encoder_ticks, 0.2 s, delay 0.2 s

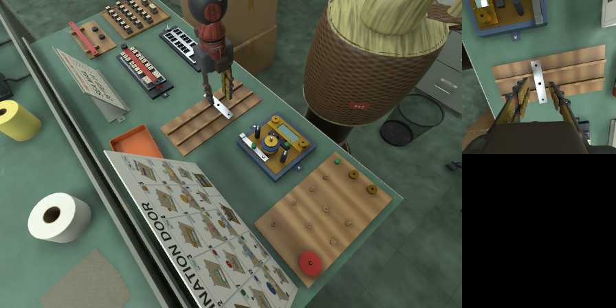R joints 58 18 35 95 0 30 -103, 310 -449 80, 0 -1 -100, 72 -70 1, 45. Torso joints 310. Base. Camera 784 -268 635, -44 -15 -88, -24 97 -4
2708,2258,2448,3134,2044,2393,872,45,310,0,0,2048

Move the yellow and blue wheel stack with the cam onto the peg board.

2661,2216,2442,3165,2047,2414,1113,55,310,0,0,2048
